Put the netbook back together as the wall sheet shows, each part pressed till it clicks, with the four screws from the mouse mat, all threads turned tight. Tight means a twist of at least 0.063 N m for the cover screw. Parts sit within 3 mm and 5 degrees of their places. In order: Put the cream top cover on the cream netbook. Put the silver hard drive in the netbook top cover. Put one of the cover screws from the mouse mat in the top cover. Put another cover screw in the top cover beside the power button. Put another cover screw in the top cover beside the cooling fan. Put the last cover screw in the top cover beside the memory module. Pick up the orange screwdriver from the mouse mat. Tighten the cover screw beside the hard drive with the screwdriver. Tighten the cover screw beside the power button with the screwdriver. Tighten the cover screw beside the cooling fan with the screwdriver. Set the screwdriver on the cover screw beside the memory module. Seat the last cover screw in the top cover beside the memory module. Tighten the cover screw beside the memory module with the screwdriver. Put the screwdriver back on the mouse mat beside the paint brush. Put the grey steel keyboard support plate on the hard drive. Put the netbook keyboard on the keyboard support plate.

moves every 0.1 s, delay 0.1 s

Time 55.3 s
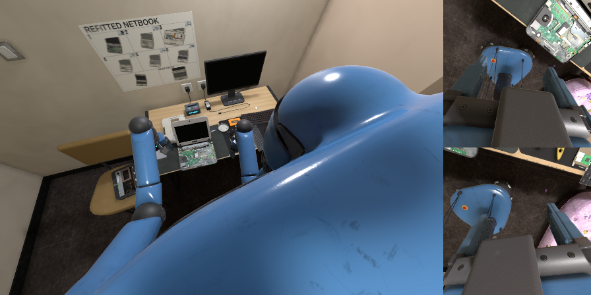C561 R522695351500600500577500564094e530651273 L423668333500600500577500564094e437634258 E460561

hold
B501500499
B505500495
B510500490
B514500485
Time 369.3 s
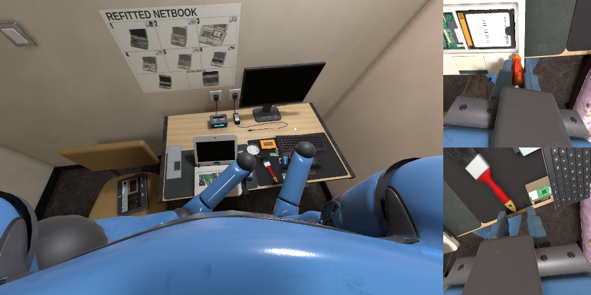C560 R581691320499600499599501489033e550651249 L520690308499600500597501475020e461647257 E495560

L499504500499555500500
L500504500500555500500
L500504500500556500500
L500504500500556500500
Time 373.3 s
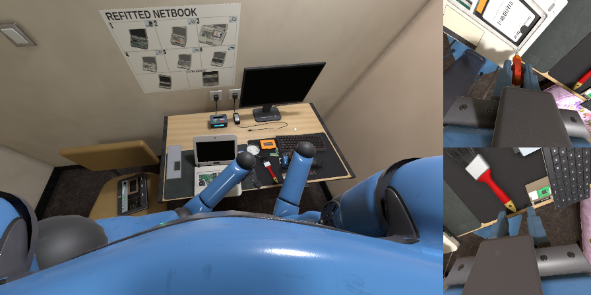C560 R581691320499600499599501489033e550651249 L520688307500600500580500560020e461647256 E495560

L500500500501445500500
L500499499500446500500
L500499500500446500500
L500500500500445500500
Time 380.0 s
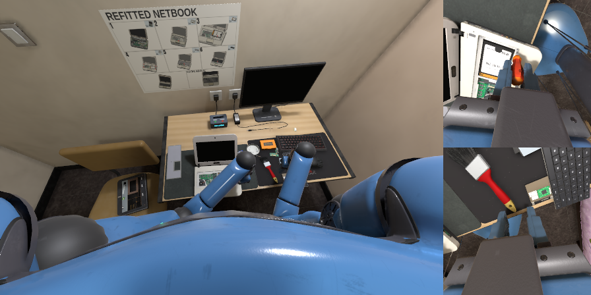C560 R581691320499600499599501489033e550651249 L520688308499600500532500405020e461647257 E495560

L500500499501446500500
L500500500501445500500
L500500500500445500500
L500500500500446500500
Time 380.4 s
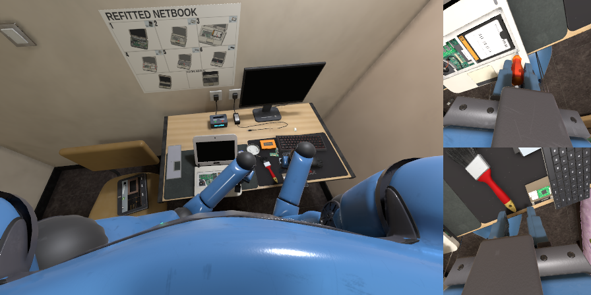C560 R581691320499600499599501489033e550651249 L520688308499600500592501461020e461647257 E495560

L500499500500446500500
L500499500500445500500
L500500500501445500500
L500500500501445500500
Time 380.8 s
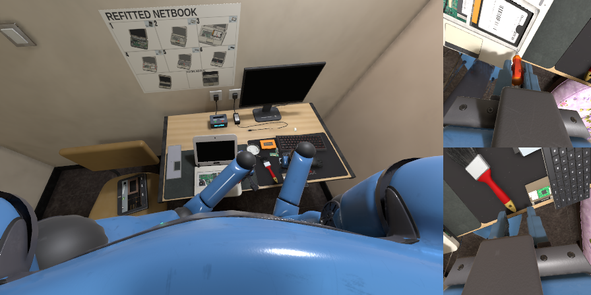C560 R581691320499600499599501489033e550651249 L520688308499600500591501542020e461647257 E495560

L500500500500446500500
L500500500500446500500
L500500500500445500500
L500500499501445500500
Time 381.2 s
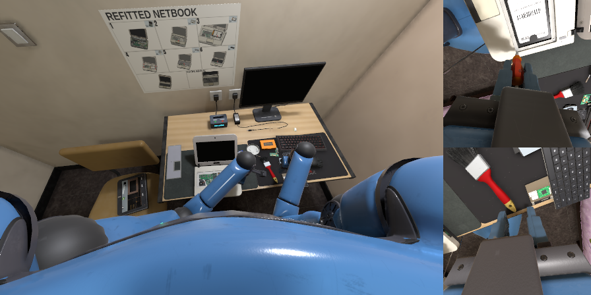C560 R581691320499600499599501489033e550651249 L520688308499600500530500595020e461647257 E495560

L499500499501446500500
L499499500500449500500
L500499500500468500500
hold
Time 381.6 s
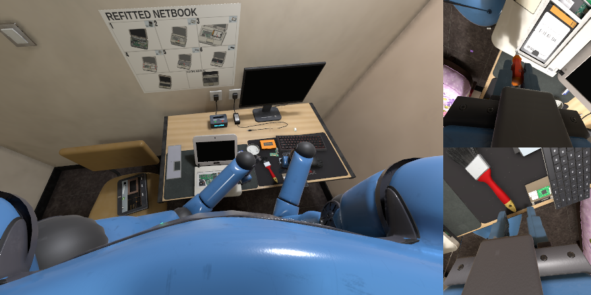C560 R581691320499600499599501489033e550651249 L520688308500600500455500589020e461647257 E495560

hold
L500500500500500500500
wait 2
L500501500
L500503500
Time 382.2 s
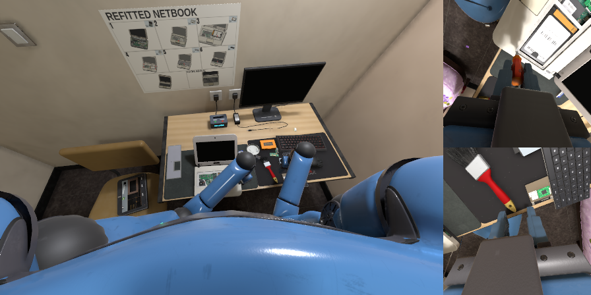C560 R581691320499600499599501489033e550651249 L520689308500600500452500588020e461647257 E495560

L500505499
L500504499
L500502500
hold
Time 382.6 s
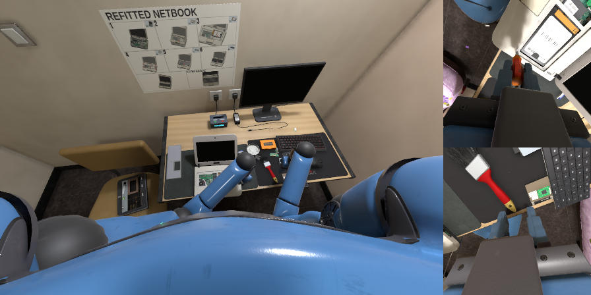C560 R581691320499600499599501489033e550651249 L520690308500600500452500588020e461647256 E495560

hold
L500503500
L500504500500503500500
L500504500500523500500
L500504500500544500500
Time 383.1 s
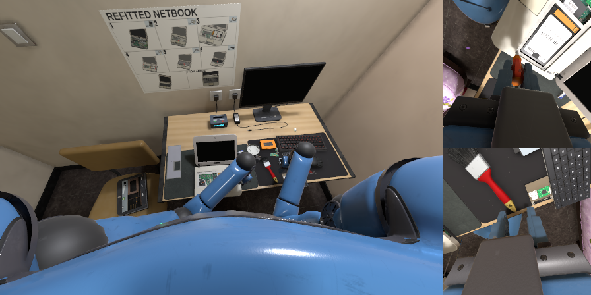C560 R581691320499600500599501489033e550651249 L520690308499600500458500591020e461647257 E495560

L500504500499553500500
L500504500499555500500
L500504500499556499500
L500504500500556499500
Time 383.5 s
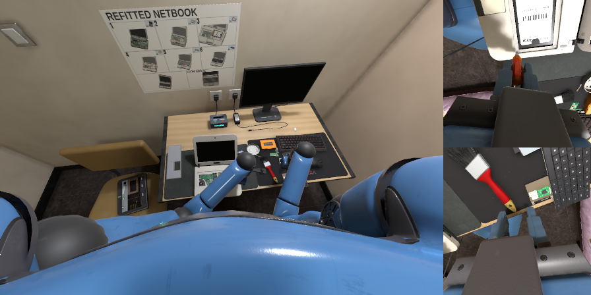C560 R581691320499600499599501489033e550651249 L520690308499600500535500594020e461647257 E495560

L500504500500555500500
L500504500500555500500
L499504500499556500500
L499504500499556500500
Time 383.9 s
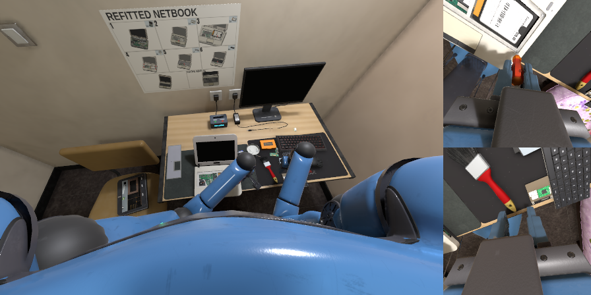C560 R581691320499600500599501489033e550651249 L520690308500600500593500537020e461647257 E495560

L499504500500555500500
L499504500500555500500
L499504500500555500500
L500504500500556500500
